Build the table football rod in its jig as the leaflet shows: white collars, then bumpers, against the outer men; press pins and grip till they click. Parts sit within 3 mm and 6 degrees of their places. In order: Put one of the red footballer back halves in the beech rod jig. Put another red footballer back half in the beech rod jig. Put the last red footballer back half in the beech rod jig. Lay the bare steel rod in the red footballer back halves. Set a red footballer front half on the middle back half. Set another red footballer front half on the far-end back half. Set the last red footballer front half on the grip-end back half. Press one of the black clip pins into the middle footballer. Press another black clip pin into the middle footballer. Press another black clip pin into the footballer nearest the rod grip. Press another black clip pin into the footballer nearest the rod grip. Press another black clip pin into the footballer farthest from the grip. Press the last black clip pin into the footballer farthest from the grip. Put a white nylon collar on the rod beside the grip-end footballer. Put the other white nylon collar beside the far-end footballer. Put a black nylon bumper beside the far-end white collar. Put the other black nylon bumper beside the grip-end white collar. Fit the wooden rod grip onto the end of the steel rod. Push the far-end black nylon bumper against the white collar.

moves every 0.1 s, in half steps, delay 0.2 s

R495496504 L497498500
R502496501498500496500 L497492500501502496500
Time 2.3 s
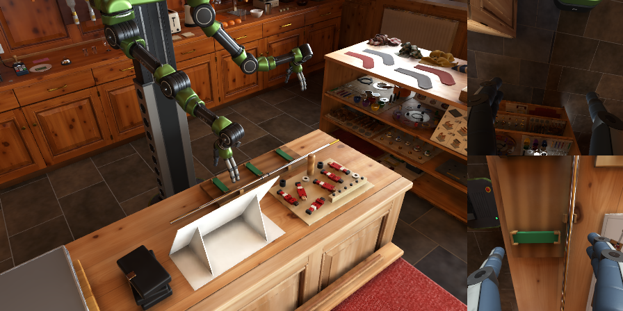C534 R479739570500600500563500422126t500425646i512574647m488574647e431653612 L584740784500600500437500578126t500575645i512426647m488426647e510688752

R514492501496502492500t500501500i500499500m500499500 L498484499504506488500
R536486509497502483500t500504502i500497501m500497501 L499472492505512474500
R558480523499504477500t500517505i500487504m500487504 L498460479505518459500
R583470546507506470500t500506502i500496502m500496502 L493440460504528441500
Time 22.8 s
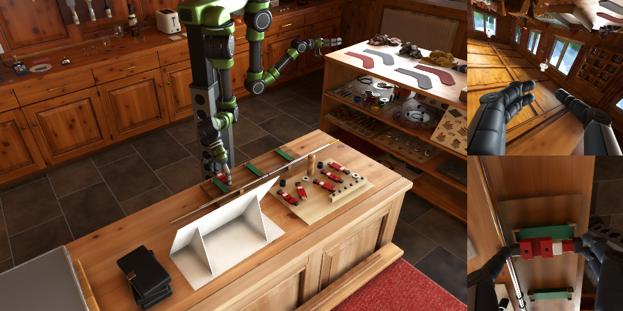C534 R474750574501600500443500582111t500436646i512564647m488564647e481722668 L645676787596487476527521594031t500525646i512476647m488476647e520722751

R496522499
R499518502
R499516502
R499514502t500508501i500492501m500492501
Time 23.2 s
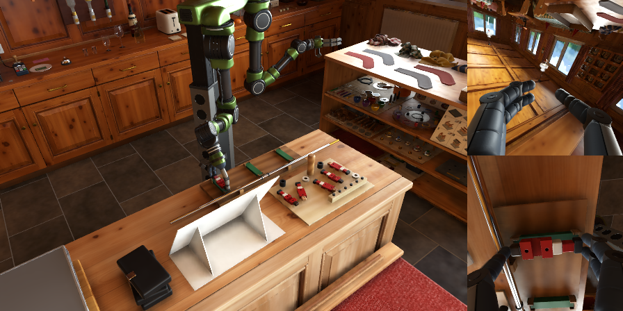C534 R472754573502600501443500582111t500436646i512564647m488564647e482722667 L645676787596487476527521594031t500525646i512476647m488476647e520722751

Rt500503501i500497501m500497501
Rt500499500i500501500m500501500
Rt500498500i500503500m500503500
Rt500497500i500503500m500504500
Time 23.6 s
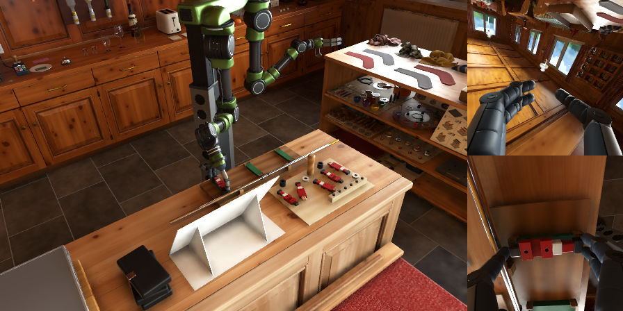C534 R472756573502600500443501582112t500435646i512564647m488564647e482722668 L645676787596487476527521594031t500525646i512476647m488476647e520722751

Ri500503500
hold
hold
R500498500t500499500m500499500
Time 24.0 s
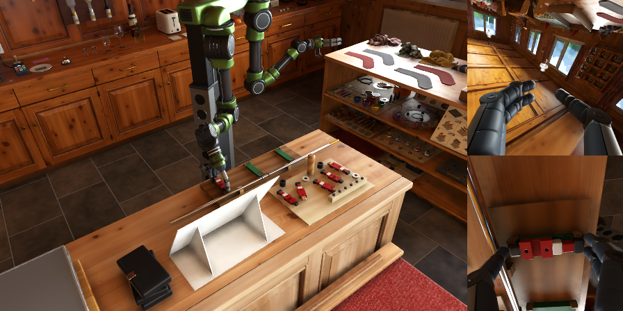C534 R472757573502600501443500582119t500433646i512569647m488569647e482722668 L645676787596487476527521594031t500525646i512476647m488476647e520722751

R500492500
R500482500
R498472499i500499500
R497468500
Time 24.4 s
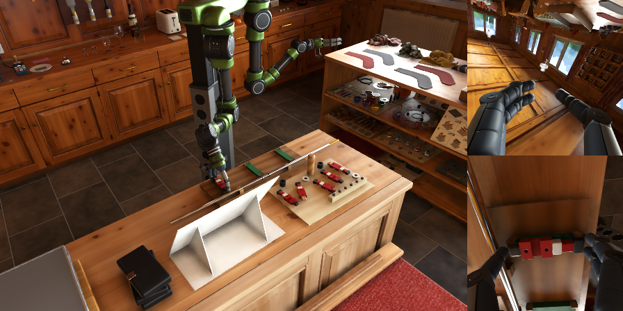C534 R472756573502600501443500582120t500432646i512569647m488568647e482722668 L645676787596487476527521594031t500525646i512476647m488476647e520722751

R497472500t500499500
R497480500m500501500
R500488500t500499500i500501500
hold
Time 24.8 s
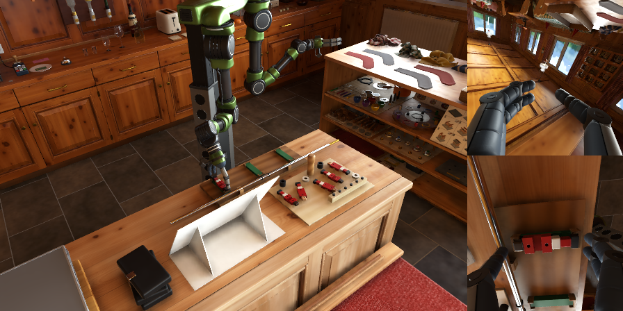C534 R472752573502600501443501582120t500431646i512568647m488568647e482722667 L645676787596487476527521594031t500525646i512476647m488476647e520722751

hold
hold
hold
hold
hold
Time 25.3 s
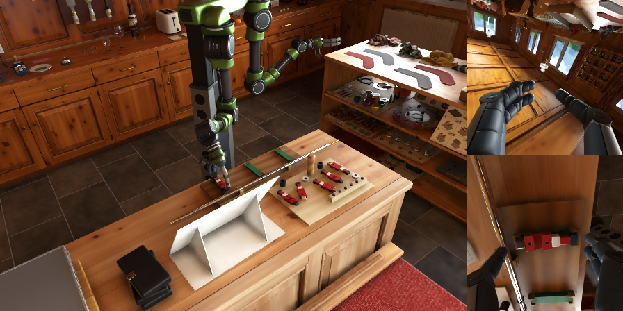C534 R473751573502600501443500582122t500430646i512569647m488569647e481722666 L645676787596487476527521594031t500525646i512476647m488476647e520722751

R508494499500496500500
R522488497499488502500t500504500i500496500m500496500
R550486490497474500500t500512500i500488500m500488500
R579486484496460502500i500488500
R615486478493446502500t500511500i500489500m500489500
R642486476493434502500t500511500i500488500m500489500
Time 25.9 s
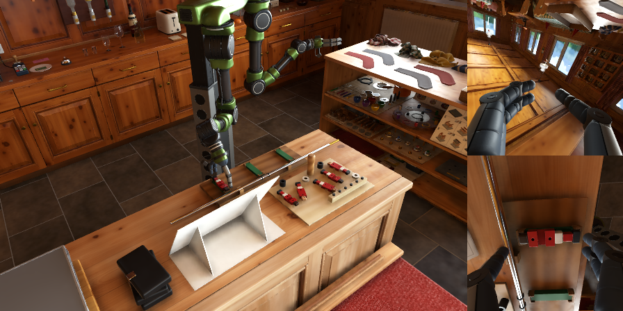C534 R476749572501600500438501579112t500435646i512564647m488564647e481722665 L645676787596487476527521594031t500525646i512476647m488476647e520722751

R660490479493428502500t500511500i500488500m500489500
R668494485493426502500t500511500i500488500m500489500
R670498492494426501500t500511500i500488500m500489500
R671498497494428498500t500511500i500488500m500488500
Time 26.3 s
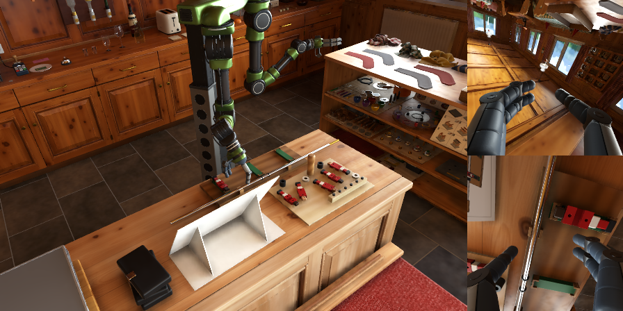C534 R496747568499600497416501554083t500449646i512549647m488550647e478722660 L645676787596487476527521594031t500525646i512476647m488476647e520722751

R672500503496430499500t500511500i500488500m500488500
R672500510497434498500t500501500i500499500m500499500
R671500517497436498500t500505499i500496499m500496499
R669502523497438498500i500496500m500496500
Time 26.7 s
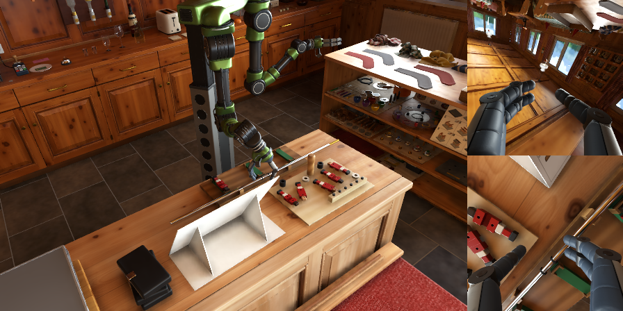C534 R524747567500600494401501517056t500463646i512535647m488536647e480722650 L645676787596487476527521594031t500525646i512476647m488476647e520722751

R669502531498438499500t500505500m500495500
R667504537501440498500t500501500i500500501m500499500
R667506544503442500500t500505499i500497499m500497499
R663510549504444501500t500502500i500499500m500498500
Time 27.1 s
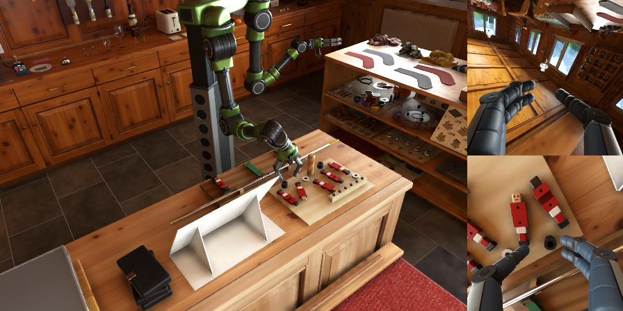C534 R551748570502600492402501482047t500467645i512531647m488532647e488721639 L645676787596487476527521594031t500525646i512476647m488476647e520722751

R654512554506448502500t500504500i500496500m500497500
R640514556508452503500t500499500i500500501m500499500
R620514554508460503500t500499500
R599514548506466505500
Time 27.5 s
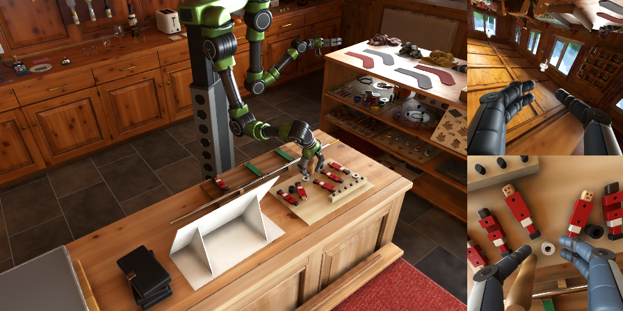C534 R578750577503600495412500452042t500470645i512529647m488530646e502716631 L645676787596487476527521594031t500525646i512476647m488476647e520722751

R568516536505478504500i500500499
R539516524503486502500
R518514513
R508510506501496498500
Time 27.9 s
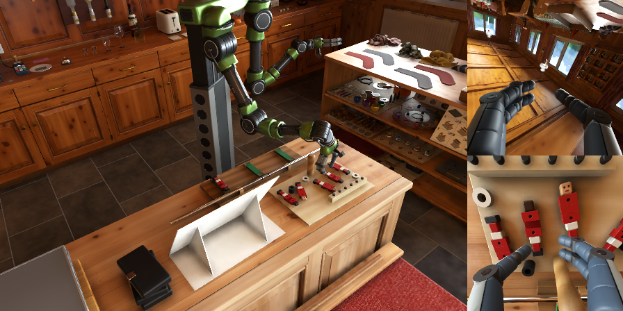C534 R595752585500600499424499436043t500470645i512529647m488529646e514711627 L645676787596487476527521594031t500525646i512476647m488476647e519722751

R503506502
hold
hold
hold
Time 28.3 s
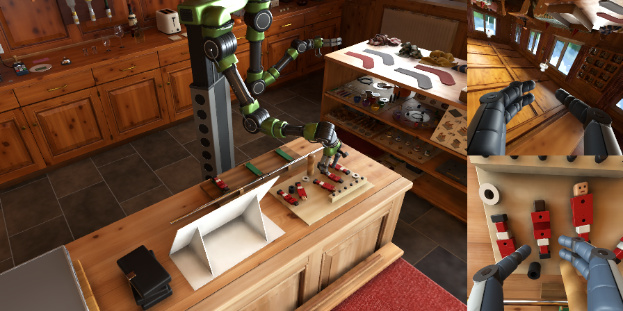C534 R598754587500600500426500433043t500470645i512529646m488529646e516710626 L645676787596487476527521594031t500525646i512476647m488476647e519722751

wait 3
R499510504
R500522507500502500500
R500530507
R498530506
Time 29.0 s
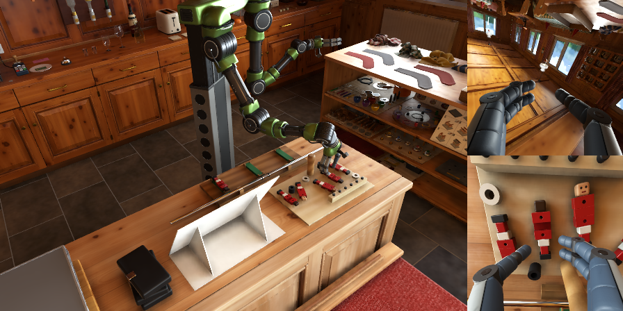C534 R598755587500600500426500433043t500470645i512529646m488529646e516710626 L645676787596487476527521594031t500525646i512476647m488476647e519722751

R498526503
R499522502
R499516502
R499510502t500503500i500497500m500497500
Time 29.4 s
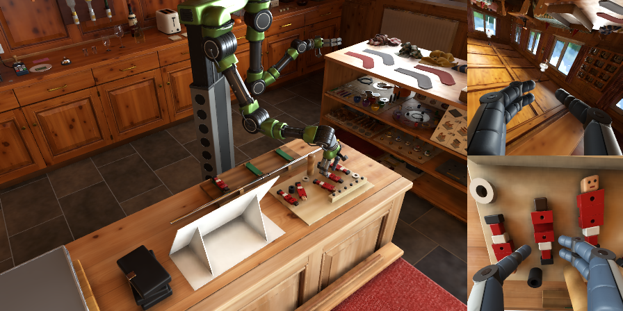C534 R598760588500600500425500434043t500470645i512529646m488529646e516710627 L645676787596487476527521594031t500525646i512476647m488476647e519722751

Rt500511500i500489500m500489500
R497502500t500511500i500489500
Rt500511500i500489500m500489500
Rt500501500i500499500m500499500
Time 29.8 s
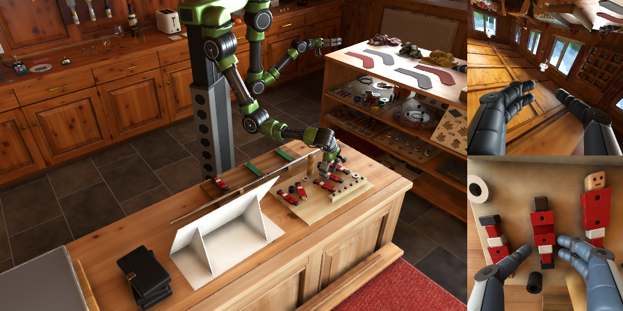C534 R598762588500600500425500434036t500473645i512526646m488526646e516710627 L645676787596487476527521594031t500525646i512476647m488476647e519722751

Rt500503498i500497498m500499499
Rt500506496i500494497m500498498
Rt500507497
Rt500508498i500491498m500496499
